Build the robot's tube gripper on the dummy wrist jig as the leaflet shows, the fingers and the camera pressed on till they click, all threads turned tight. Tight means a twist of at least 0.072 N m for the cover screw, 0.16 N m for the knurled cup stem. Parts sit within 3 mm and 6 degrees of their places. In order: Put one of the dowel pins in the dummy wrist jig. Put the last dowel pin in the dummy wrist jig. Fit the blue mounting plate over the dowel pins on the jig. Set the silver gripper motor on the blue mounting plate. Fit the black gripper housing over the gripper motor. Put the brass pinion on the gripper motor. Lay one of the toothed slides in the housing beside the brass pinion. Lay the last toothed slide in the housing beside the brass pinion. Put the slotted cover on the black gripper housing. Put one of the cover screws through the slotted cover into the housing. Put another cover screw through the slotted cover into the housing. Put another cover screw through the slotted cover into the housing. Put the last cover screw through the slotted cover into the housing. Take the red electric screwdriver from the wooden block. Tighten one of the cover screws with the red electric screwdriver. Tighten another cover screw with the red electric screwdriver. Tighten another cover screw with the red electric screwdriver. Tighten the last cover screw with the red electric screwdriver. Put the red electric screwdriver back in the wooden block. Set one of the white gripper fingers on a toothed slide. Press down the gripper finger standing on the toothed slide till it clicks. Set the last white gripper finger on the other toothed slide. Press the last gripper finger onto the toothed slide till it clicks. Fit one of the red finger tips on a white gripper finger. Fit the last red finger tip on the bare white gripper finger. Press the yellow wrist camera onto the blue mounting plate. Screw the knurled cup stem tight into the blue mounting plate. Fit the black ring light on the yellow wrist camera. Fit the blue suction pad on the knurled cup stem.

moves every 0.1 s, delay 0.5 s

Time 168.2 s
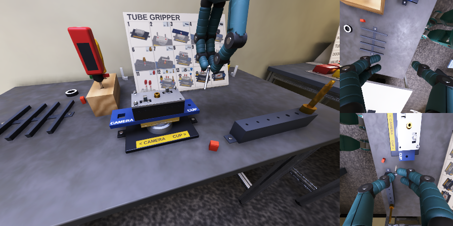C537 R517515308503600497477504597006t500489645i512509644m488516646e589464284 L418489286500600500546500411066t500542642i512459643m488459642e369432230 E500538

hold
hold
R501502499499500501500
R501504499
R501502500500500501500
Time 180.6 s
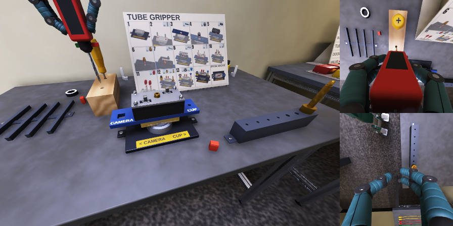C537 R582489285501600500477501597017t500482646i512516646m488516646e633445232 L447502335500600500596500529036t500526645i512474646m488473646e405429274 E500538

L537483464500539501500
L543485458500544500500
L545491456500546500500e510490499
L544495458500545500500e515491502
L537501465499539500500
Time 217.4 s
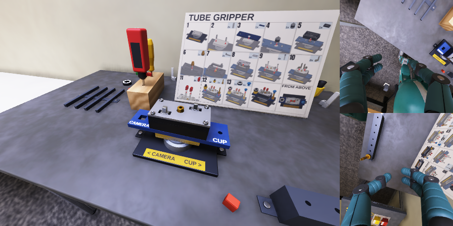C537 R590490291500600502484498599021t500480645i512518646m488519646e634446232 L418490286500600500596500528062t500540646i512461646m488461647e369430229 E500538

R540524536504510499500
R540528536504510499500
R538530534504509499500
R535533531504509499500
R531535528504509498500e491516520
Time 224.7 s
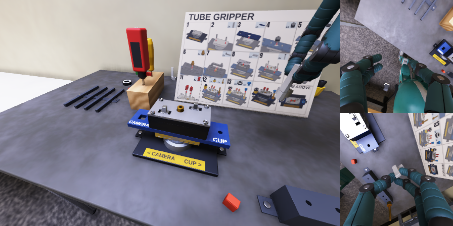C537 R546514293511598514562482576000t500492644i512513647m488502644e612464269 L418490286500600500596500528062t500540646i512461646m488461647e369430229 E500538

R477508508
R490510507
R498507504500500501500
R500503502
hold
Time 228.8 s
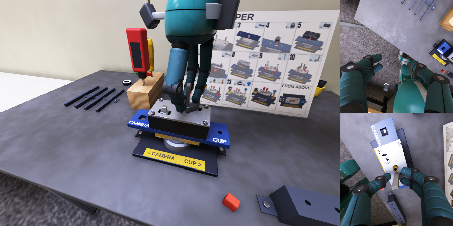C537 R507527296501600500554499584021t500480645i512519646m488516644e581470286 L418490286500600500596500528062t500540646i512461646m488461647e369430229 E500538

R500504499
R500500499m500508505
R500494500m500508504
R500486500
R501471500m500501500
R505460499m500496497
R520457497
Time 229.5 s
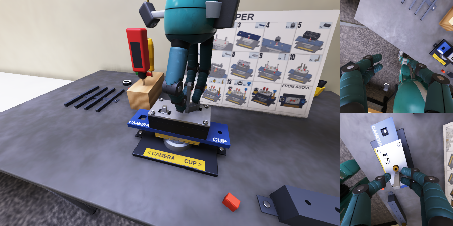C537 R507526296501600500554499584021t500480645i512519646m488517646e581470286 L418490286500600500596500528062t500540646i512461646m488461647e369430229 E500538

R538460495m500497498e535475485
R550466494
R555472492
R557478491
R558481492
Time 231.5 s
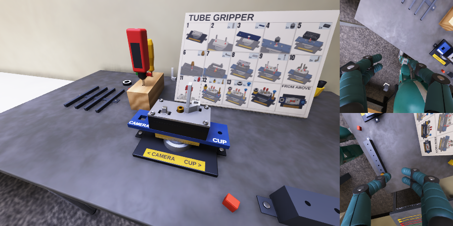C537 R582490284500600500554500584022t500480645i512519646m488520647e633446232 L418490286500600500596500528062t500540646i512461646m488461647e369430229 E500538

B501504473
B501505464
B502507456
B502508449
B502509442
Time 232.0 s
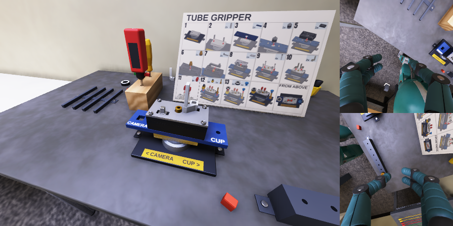C537 R582490284500600500554500584022t500480645i512519646m488520647e633446233 L418490286500600500596500528062t500540646i512461646m488461647e369430228 E500538

R500500500 B502509435
B502510430
B503511427
B503511424
B503511421
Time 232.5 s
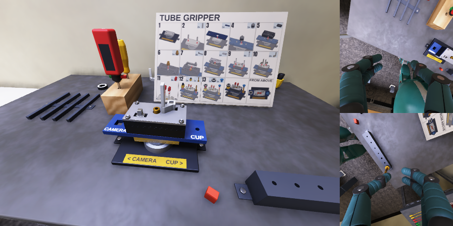C537 R582490284500600500554500584022t500480645i512519646m488520647e633446235 L418490286500600500596500528062t500540646i512461646m488461647e369430226 E500538

B503511420
B503512420
B503511422
B503511425
B502510428
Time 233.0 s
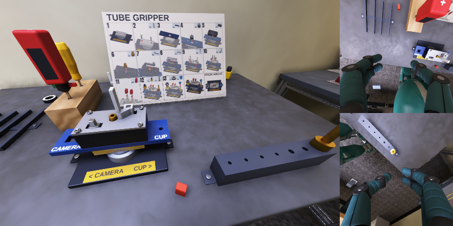C537 R582490284500600500554500584022t500480645i512519646m488520647e633446236 L418490286500600500596500528062t500540646i512461646m488461647e369430225 E500538

B502510433
B502509438
B502508444
B502507452
B501506460
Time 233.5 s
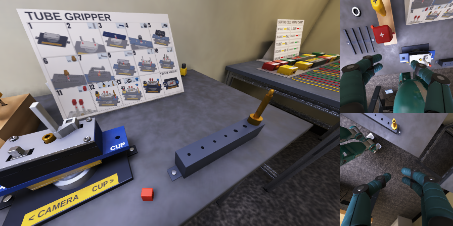C537 R582490284500600500554500584022t500480645i512519646m488520647e633446235 L418490286500600500596500528062t500540646i512461646m488461647e369430225 E500538

B501505468
B501503477
B500502486
hold
hold
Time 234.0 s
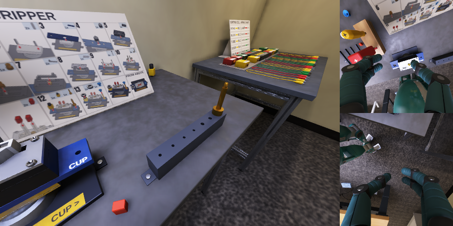C537 R582490284500600500554500584022t500480645i512519646m488520647e633446234 L418490286500600500596500528062t500540646i512461646m488461647e369430227 E500538

hold
hold
L499500499t500499500i500501501m500501500
L494498494500497500500t500491500i500509501m500509500
L488496488500492500500t500488500i500512501m500512500
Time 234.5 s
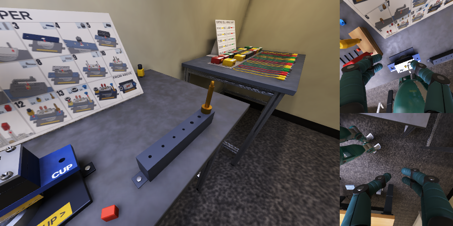C537 R582490284500600500554500584022t500480645i512519646m488520647e633446232 L418490286500600500596500528062t500540646i512461646m488461647e369430229 E500538

L482497488500482501500t500488500i500512500m500512500
L478499492499472501500t500487500i500513500m500513500
L472503496498463501500t500495499i500504499m500504499
L467506500498458502500t500485495i500512496m500512496
L464508503498456502500t500497499i500503499m500503499
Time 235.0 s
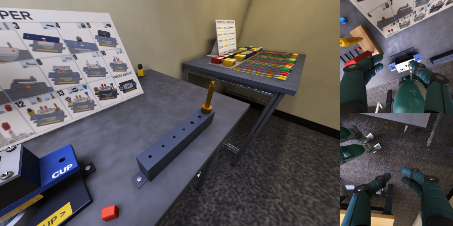C537 R582490284500600500554500584022t500480645i512519646m488520647e633446232 L416490284500600500595500532054t500536646i512465647m488465647e369431227 E500538

L464510506497456501500t500487496i500511497m500510497
L463512508497456501500t500503502i500499502m500499502
L463513510498456501500t500494499i500504500m500504500
L463514512498456500500t500506503i500496502m500497502
L463516513498456500500
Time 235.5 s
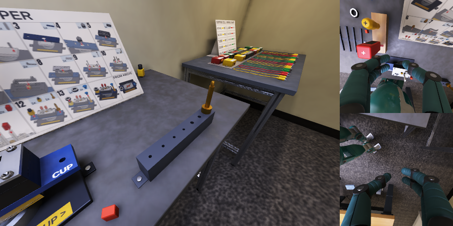C537 R582490284500600500554500584022t500480645i512519646m488520647e633446232 L401491281499600497557503582021t500519644i512480645m488480645e365437219 E500538

L464517515498456500500i500497501
L465518516498455500500
L466520517498455499500e505496516
L466521518499456499500
L468521520499456499500
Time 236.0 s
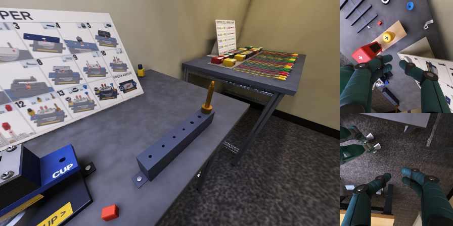C537 R582490284500600500554500584022t500480645i512519646m488520647e633446232 L380498287503600493476508597016t500516644i512483646m488483646e364439217 E500538

L470526520499456498500
L473528523500457499500
L478529524500459499500
L485529524500467499500
L491528521501477499500
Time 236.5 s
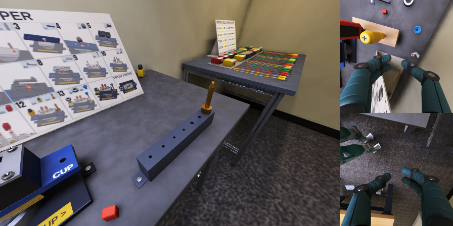C537 R582491284500600500554500584022t500480645i512519646m488520647e633446232 L361509296511599495411512544021t500520646i512481647m488482646e365439225 E500538

L497523516501488500500
L500517510501496501500
L501509505
L501503501500500500500
hold
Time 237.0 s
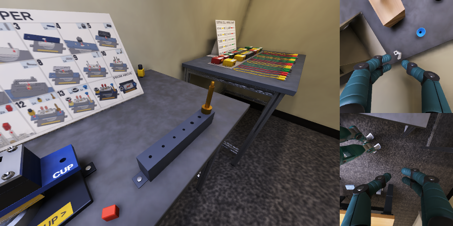C537 R582491284500600500554500584022t500480645i512519646m488520647e633446232 L349525309515599503405515474021t500520646i512481647m488482646e369443240 E500538

hold
L509496505
L519492509
L526495512
L525501511
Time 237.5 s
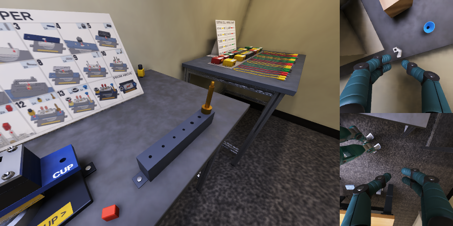C537 R582491284500600500554500584022t500480645i512519646m488520647e633446232 L349531313514599505407515467021t500520646i512481647m488482646e370447246 E500538

L504513501
L481524491
L474529487
L478529489
L488525494
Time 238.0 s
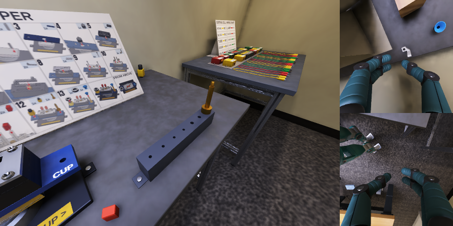C537 R582491284500600500554500584022t500480645i512519646m488520647e633446232 L358530317514599505407515467021t500520646i512481647m488482646e371445247 E500538

L497519499
L500510500
L500504500
hold
hold
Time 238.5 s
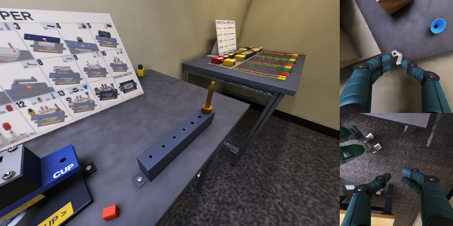C537 R582491284500600500554500584022t500480645i512519646m488520647e633446232 L350543312515599505407515467021t500520646i512481647m488481646e371452249 E500538

Lt500495500i500504500m500504500
Li500505500m500505500
L499499499t500494500i500505500
Lt500494500i500505500m500505500
Lt500495500i500505500m500505500
Lt500494500i500505500m500505500
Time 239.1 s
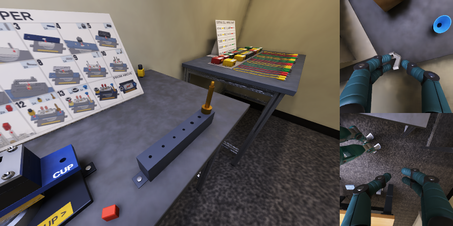C537 R582491284500600500554500584022t500480645i512519646m488520647e633446232 L349547312515599505407515467021t500520646i512481647m488481646e371455250 E500538

Lt500499500i500505500m500500499
Li500505500
Li500505500m500500499
Lt500494498i500502499m500505499
Lt500490496i500504497m500508498
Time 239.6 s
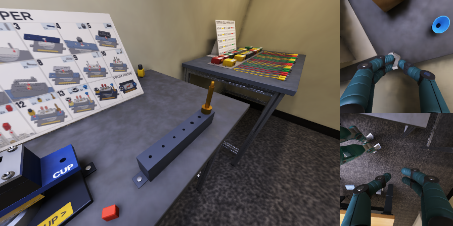C537 R582491284500600500554500584022t500480645i512519646m488520647e633446232 L349547312515599505407515467008t500512646i512488647m488487647e371455250 E500538

Lt500487495i500505497m500511497
Lt500489495m500511496
L500498500t500491496m500512496
L500494500m500513495
L500491500i500502499
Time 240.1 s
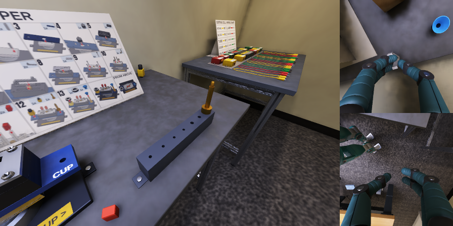C537 R582491284500600500554500584022t500480645i512519646m488520647e633446232 L349547312515599505407515467003t500511646i512494647m488487646e371455250 E500538

L500489500
L500486500
L500486500
L500491500
hold
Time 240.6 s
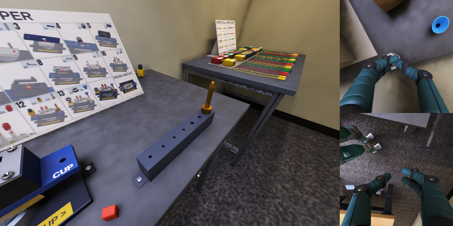C537 R582491284500600500554500584022t500480645i512519646m488520647e633446232 L349546312515599505407515467000t500507645i512498644m488486647e371454249 E500538

hold
L499491495
L500481488500501500500
L505471480500502500500
L512465475500503501500
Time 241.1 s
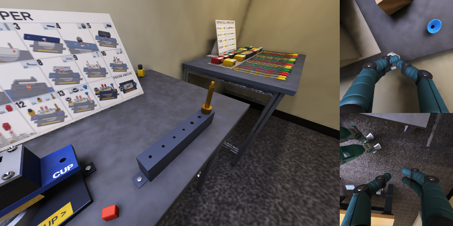C537 R582491284500600500554500584022t500480645i512519646m488520647e633446232 L349539312514599505407515467000t500507645i512498644m488486647e370451248 E500538

L522459472499504502500
L533458470498504502500
L540460471499505502500
L545462473499505502500
L548465475498505502500
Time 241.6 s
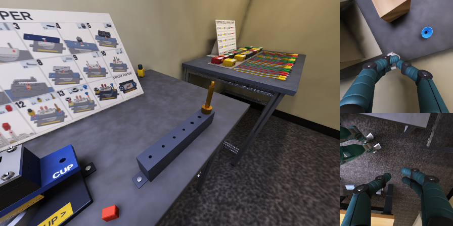C537 R582491284500600500554500584022t500480645i512519646m488520647e633446232 L350532307514599505406515469000t500507645i512498644m488486647e368446240 E500538

L552468477498506503500
L555471480498506503500t500492497m500514495
L556473483498506502500
L558476487498506502500
L558480492498506502500
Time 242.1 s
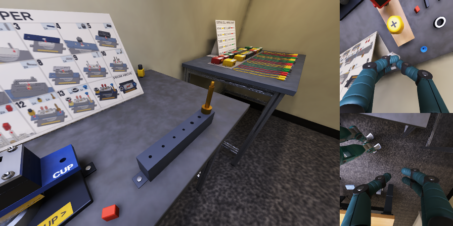C537 R582491284500600500554500584022t500480645i512519646m488520647e633446232 L368509292510599504403510476000t500507645i512498644m488486647e363441216 E500538

L552487499498505502500
L544493506499504502500
L530499511499503501500
L517503512
L507503508e505494508
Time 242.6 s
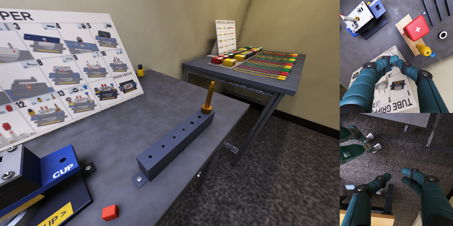C537 R582491284500600500554500584022t500480645i512519646m488520647e633446232 L397493281503600502401504487000t500508646i512498644m488487647e363440213 E500538

L502501503
hold
hold
hold
B498503504
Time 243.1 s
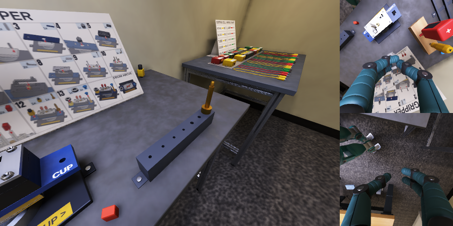C537 R582491284500600500554500584022t500480645i512519646m488520647e633446232 L418490284500600500400500493000t500508646i512498644m488487647e368433228 E500538

B494509510
B490516517
B487522523
B483527529
B481530532
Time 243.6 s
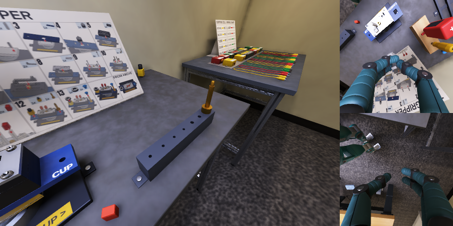C537 R582490284500600500554500584022t500480645i512519646m488520647e633446232 L418490285500600500400500493000t500508646i512498644m488487647e369432229 E500538

B480532535
B479533536
B480532535
B481530532
B483527529
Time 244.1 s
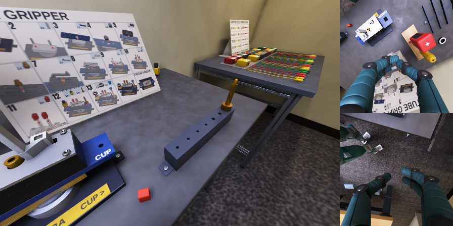C537 R582490284500600500554500584022t500480645i512519646m488520647e633446232 L418490285500600500400500493000t500508646i512498644m488487647e369432229 E500538

Lt500488494m500511496 B486523524
B490517518
Lt500491496m500513495 B494510511
B498504505
hold
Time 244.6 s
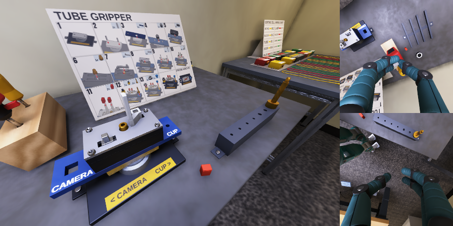C537 R582490284500600500554500584022t500480645i512519646m488520647e634446232 L418490285501600501400501493000t500510647i512499644m488488646e369432229 E500538

hold
hold
hold
L507496500500506499500
L517494502500513499500
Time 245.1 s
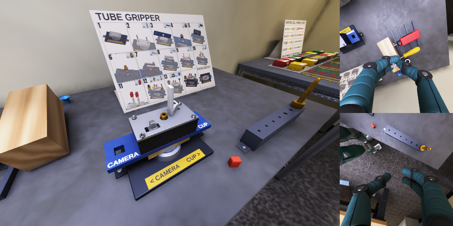C537 R582490284501600500554500584022t500480645i512519646m488520647e634446232 L418490285501600500400501493000t500508646i512499644m488487647e369432229 E500538

L530496503500522498500
L542500504500529497500
L552505505500534496500
L558509505499538496500e528488542
L561513506498538496500e535490547
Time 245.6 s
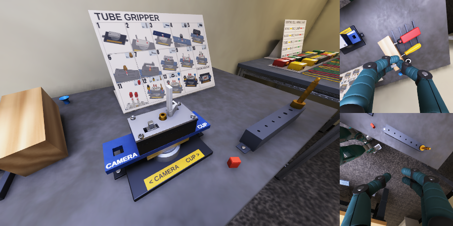C537 R582490284500600500554500584022t500480645i512519646m488520647e634446232 L419490285501600500400501497000t500508646i512499644m488487647e369431230 E500538

L561515506498537496500e540495548
L560518506497536496500e544502548
L559519506497536497500
L557524506497537497500
L554528506497536498500
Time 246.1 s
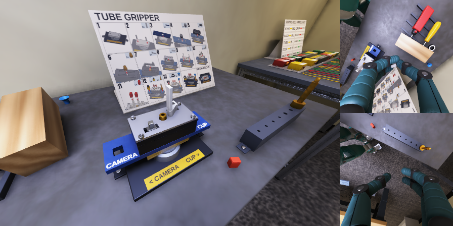C537 R582490284500600500554500584022t500480645i512519646m488520647e633446232 L444491287505600497415506552000t500508646i512499644m488487647e380426247 E500538

L543530505498530498500
L530530503498523498500t500492497m500514494
L515525502499513499500
L505520501
L501511501
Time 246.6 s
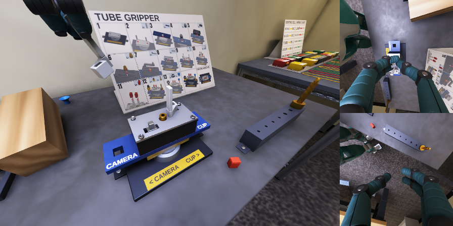C537 R582491284500600500554500584022t500480645i512519646m488520647e633446232 L477502290505599486470515594000t500508646i512499644m488487647e406428273 E500538

L500503500
hold
hold
L500500500500500502500
L501500500500500505500
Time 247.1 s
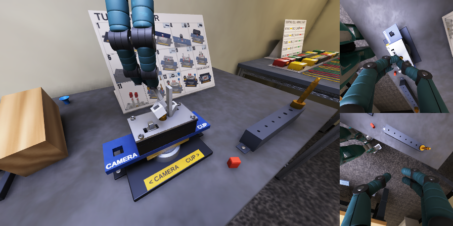C537 R582490284500600500554500584022t500480645i512519646m488520647e633446232 L492516291501598481505518598000t500508646i512499644m488487647e422438283 E500538

L502500500500500507500
L502500500500500507500
L501501500500500506500
L501501500499500506500
L501500500499500506500
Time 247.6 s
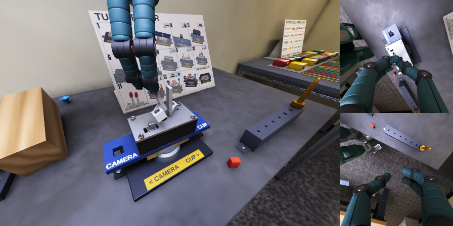C537 R582490284500600500554500584022t500480645i512519646m488520647e633446232 L492517291500598482504518598000t500508646i512499644m488487647e422439284 E500538

L502500499500500506500
L501500500500500506500
L501500500499500506500
L501500500499500506500
L501500500500500506500
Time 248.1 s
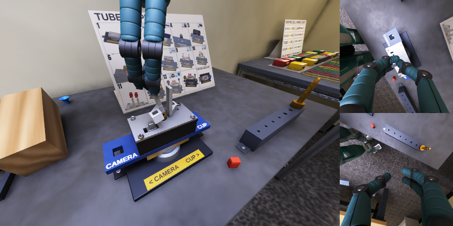C537 R582490284500600500554500584022t500480645i512519646m488520647e633446232 L492517291488597481502519598000t500508646i512499644m488487647e430438285 E500538

L502500500500500506500
L502501500500500506500
L501501500500500506500
L501500500499500506500
L501500500499500506500
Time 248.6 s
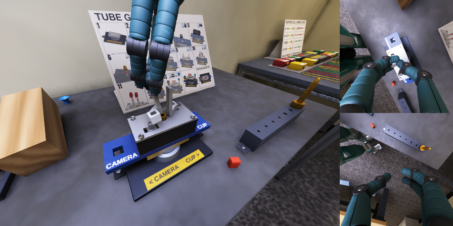C537 R582490284500600500554500584022t500480645i512519646m488520647e633446232 L493517291477595480500520598000t500508646i512499644m488487647e437437285 E500538

L501501500500500506500
L501501500500500504500
hold
hold
hold
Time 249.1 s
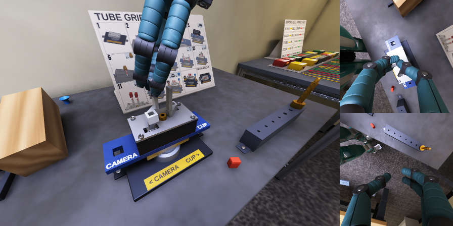C537 R582490284500600500554500584022t500480645i512519646m488520647e633446232 L493517291466592480497521598000t500508646i512499644m488487647e445438286 E500538

L500501500
L500502499500501501500
L500503499e503498500
L500503500500500500500e502498500
L500504500
L500504500
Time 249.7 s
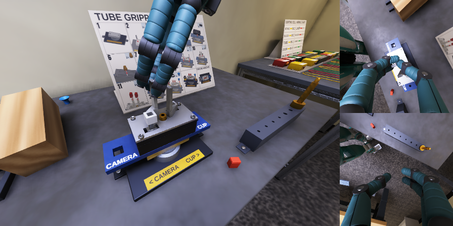C537 R582490284500600500554500584022t500480645i512519646m488520647e633446232 L493517291461590479496521598000t500508646i512499644m488487647e449438285 E500538

L500507500
L500507500
L499506499
hold
hold
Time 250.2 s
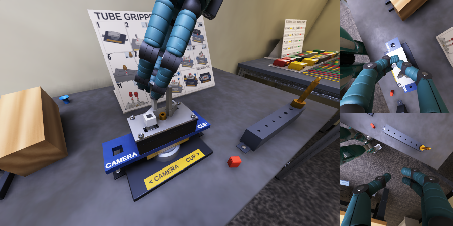C537 R582490284500600500554500584022t500480645i512519646m488520647e633446232 L493518291460589480497521598000t500508646i512499644m488487647e450438285 E500538

L499504498
hold
hold
L499501498
L499497499t500490495m500511496
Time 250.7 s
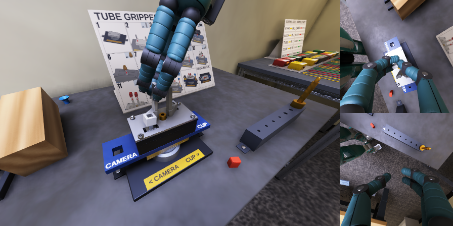C537 R582490284500600500554500584022t500480645i512519646m488520647e633446232 L494520291460589479497521598000t500509646i512499644m488489646e450439286 E500538

L499494499500500500500
L500491500
L500493501
L500497501
hold
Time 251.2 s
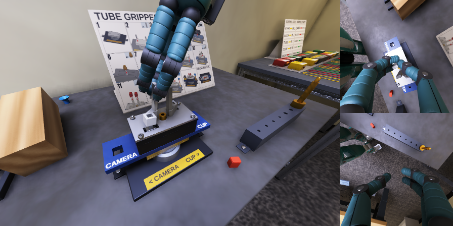C537 R582490284500600500554500584022t500480645i512519646m488520647e633446232 L494520291460589479497521598000t500509646i512499644m488489646e450439286 E500538

hold
L500501499500500498500
L499503498499500496500
L498503498498501495500
L498503498498501496500
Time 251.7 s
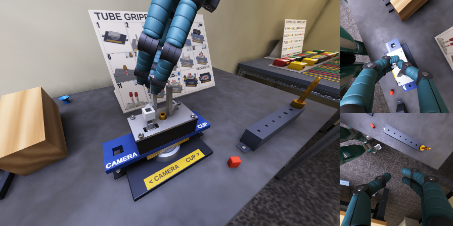C537 R582490284500600500554500584022t500480645i512519646m488520647e633446232 L493516291460589479497521598000t500509646i512499644m488488646e449437285 E500538

L499502499499500498500
L500501500
hold
hold
hold
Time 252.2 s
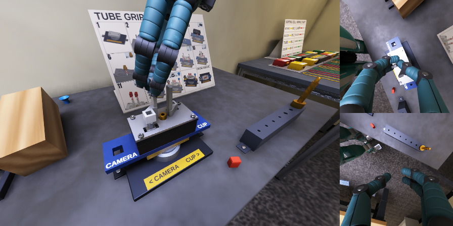C537 R582490284500600500554500584022t500480645i512519646m488520647e633446232 L493517290465591478499523597000t500509646i512499644m488488646e446437286 E500538

hold
L500502500
L500503500
L500503500
L500504500
L500506500
L500507500
L500507499
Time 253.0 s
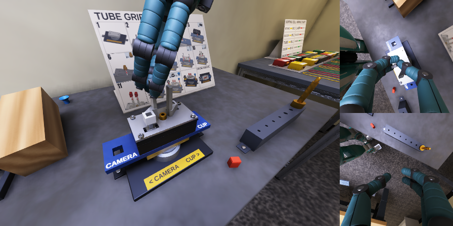C537 R582490284500600500554500584022t500480645i512519646m488520647e633446232 L493518290466591478499523597000t500509646i512499644m488488646e445438286 E500538

L500503500
hold
hold
Lt500493497m500510496
L500499500t500498499m500503499
